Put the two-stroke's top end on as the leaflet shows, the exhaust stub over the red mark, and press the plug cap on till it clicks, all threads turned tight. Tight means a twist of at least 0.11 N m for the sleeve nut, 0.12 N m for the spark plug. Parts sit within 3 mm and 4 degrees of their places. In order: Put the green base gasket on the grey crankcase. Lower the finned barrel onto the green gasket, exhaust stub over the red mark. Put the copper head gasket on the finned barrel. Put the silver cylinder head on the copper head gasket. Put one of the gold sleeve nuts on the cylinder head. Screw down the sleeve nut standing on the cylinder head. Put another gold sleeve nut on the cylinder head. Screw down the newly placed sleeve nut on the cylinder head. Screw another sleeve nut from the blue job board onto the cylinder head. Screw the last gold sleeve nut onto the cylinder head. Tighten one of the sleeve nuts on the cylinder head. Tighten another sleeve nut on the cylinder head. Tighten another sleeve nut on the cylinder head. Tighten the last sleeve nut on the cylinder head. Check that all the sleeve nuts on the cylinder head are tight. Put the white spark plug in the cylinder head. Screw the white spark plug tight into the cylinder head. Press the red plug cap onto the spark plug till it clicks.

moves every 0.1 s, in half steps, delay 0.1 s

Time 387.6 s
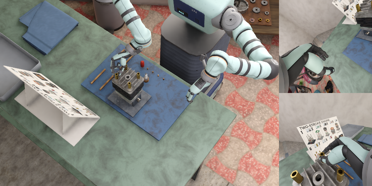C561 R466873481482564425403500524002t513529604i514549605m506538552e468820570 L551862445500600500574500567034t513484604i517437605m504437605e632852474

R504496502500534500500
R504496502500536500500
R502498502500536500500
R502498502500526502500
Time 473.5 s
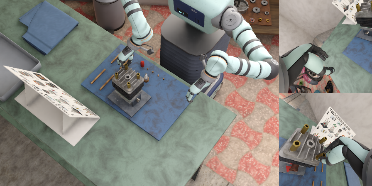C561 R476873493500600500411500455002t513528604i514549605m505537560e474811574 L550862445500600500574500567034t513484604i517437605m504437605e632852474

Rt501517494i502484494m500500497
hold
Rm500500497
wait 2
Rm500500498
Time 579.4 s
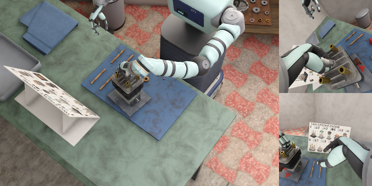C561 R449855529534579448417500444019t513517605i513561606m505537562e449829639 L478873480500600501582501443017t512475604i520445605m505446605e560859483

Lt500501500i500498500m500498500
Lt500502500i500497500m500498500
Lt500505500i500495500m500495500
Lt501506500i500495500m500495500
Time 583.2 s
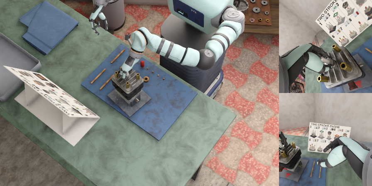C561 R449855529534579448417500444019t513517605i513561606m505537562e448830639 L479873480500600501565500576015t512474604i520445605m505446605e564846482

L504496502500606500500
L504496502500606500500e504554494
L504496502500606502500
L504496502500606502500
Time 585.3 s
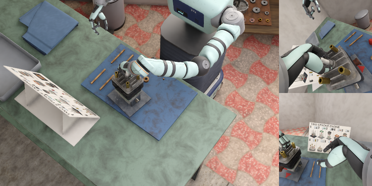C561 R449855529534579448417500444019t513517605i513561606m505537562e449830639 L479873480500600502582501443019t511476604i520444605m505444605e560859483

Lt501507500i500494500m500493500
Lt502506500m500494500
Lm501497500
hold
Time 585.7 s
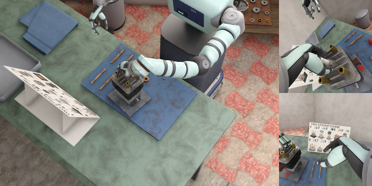C561 R449855529534579448417500444019t513517605i513561606m505537562e448830639 L479873480500600501582501443032t512483604i520438605m505438605e560859483

L504496502498482500500
L504496502498458500500
L504496500500432500500
L504498500500410500500
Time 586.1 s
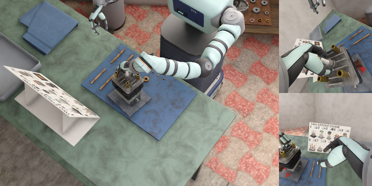C561 R449855529534579448417500444019t513517605i513561606m505537562e448830639 L479873480500600500596500471032t512483604i520438605m506438605e566860479

L504496502500398500500
L502496502500394502500
L502496502500394502500
L502496504502394502500
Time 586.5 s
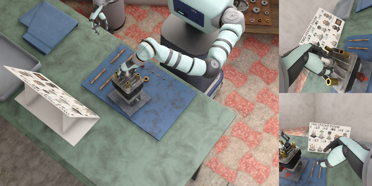C561 R449854529534579448417500444019t513517605i513561606m505537562e448830639 L479873480500600500592500539032t512483604i520438605m506438605e570855477

L502498502502394500500
L502498502502394500500
L502496502500406500500
L502494502498424500500
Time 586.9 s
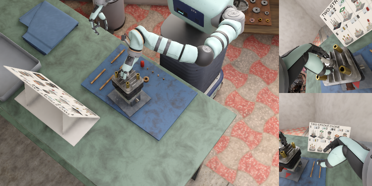C561 R449855529534579448417500444019t513517605i513561606m505537562e448830639 L479873480500600500536500593032t512483604i520438605m506438605e562842484

L504494502500452500500
hold
hold
L504498500500500500500
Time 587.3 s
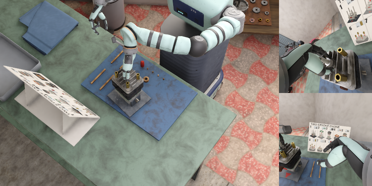C561 R449855529534579448417500444019t513517605i513561606m505537562e448830639 L479873480500600500508500600032t512483604i520438605m506438605e555836492

hold
hold
L504498502
Lt500500501
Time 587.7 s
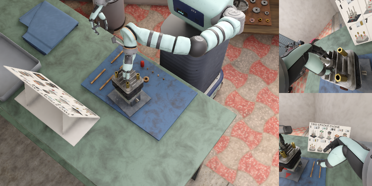C561 R449855529534579448417500444019t513517605i513561606m505537562e448830639 L479873480500600500508500600032t512483604i520438605m506438605e555836492

Lt500495501i500506500m500506500
Lt500489500i500512500m500512500
Lt500491500i500509500m500509500
Lt501494499i500502499m499502499
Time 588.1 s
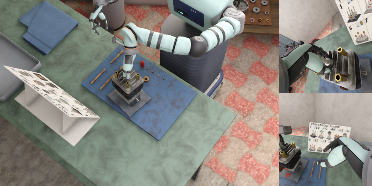C561 R449855529534579448417500444019t513517605i513561606m505537562e448830639 L479873480500600500508500600017t512476605i520446606m506446606e555836492

Lt501491497i499503498m499503498
Lt502485495i499506498m499506497
L504496500500516502500
L504496500500540502500t501491498i499506499m500504499
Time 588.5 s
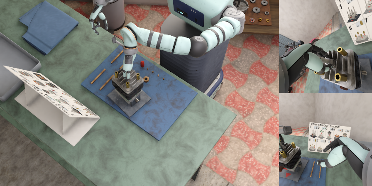C561 R449855529534579448417500444019t513517605i513561606m505537562e448830639 L479873480500600500513500599015t513474604i520446605m505447605e556837491

L502496500500566500500t501490497e532546456
L502496500500590500500t501491498
L504496500500604500500t501490497m500504498
L504496502500606500500t501488497i499507498m500505498
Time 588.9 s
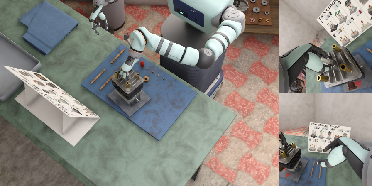C561 R449855529534579448417500444019t513517605i513561606m505537562e448830639 L479873480500600500569500572015t512474604i520446605m505447605e566848480

L502496502500606500500t501487496
L502496502500608502500t502487495i499508497m500506497
L504496502500606502500t502485495i499509497m500507497
L504496502500606500500
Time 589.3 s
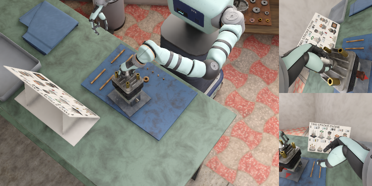C561 R449855529534579448417500444019t513517605i513561606m505537562e448830639 L479873480500600501600500509014t512473604i520446605m505447605e569857477

L502496504498594500500
L504494504498576502500
L504494504498548500500
L504496504498518500500
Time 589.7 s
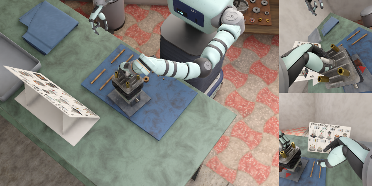C561 R449855529534579448417500444019t513517605i513561606m505537562e448830639 L478873480500600501585501447014t511473604i520446605m505447605e562859481

L506496504498504500500
hold
L504496502500500500500
hold
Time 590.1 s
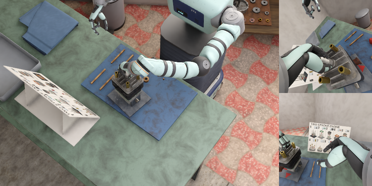C561 R449855529534579448417500444019t513517605i513561606m505537562e449830639 L478873480499600501582501443014t511473604i520446605m505447605e561859482

hold
hold
hold
L504496502500500500500
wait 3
Lt502490497i499506498m500504498
Lt500498500i500501500m500501500
Lt500501500i500499500m500499500
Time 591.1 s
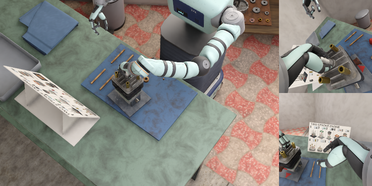C561 R449855529534579448417500444019t513517605i513561606m505537562e449830639 L478873480499600502582502443016t511475604i520446605m505447605e560859482

Lt500501500i500498500m500498500
Lt500501500i500498500m500498500
Lt500502500i500497500m500497500
Lt501508500i500494500m500493500
Lm500493500
hold
Lt501502500
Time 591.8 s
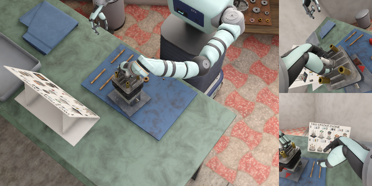C561 R449855529534579448417500444019t513517605i513561606m505537562e448830639 L478873480499600502582501443031t512482604i520439605m505439605e560859483

L504498500498492500500m501500500
L504496502498468498500
L506494504498442498500
L506496502500418500500
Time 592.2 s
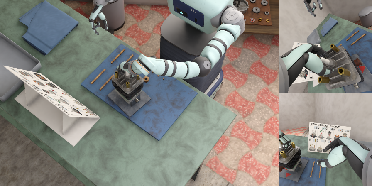C561 R449855529534579448417500444019t513517605i513561606m505537562e448830639 L478873480500600501588500453033t512483604i520438605m505438605e562859481

L504496500500402502500
L504496502500396502500
L502496504502394500500
L502496502502394500500
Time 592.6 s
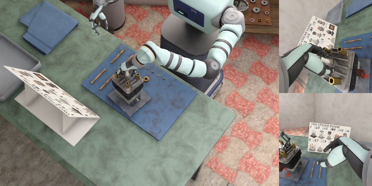C561 R449854529534579448417500444019t513517605i513561606m505537562e448830639 L479873480500600500598500522033t512483604i520438605m506438605e570855477

L502498502500394502500
L502496502500392502500
L502496502500400500500
L502496502500418500500
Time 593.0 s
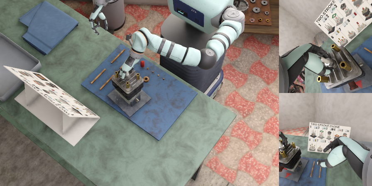C561 R449855529534579448417500444019t513517605i513561606m505537562e448830639 L479873480499600500551500586033t512483604i520438605m506438605e563842483

L504496502500440500500
L504496500500470500500
hold
hold
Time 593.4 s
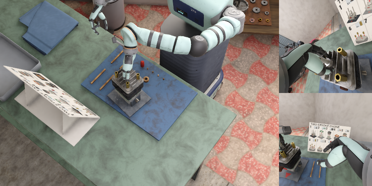C561 R449855529534579448417500444019t513517605i513561606m505537562e448829639 L478873480500600500508500600032t512483604i520438605m506438605e555836492

hold
hold
Lt500499500i500501500
L504498502t500493500i500506500m500506500
Lt500488500i500512500m500511500
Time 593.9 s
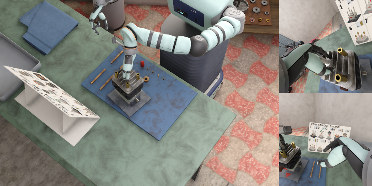C561 R449855529534579448417500444019t513517605i513561606m505537562e448830639 L479873480500600500508500600032t512483604i520438605m506438605e555836492

Lt500493500i500507500m500506500
Lt501495499i499502500
Lt501490497i499503498m499503498
Lt502485495i499506498m499506497
L504496500500518500500i499507498
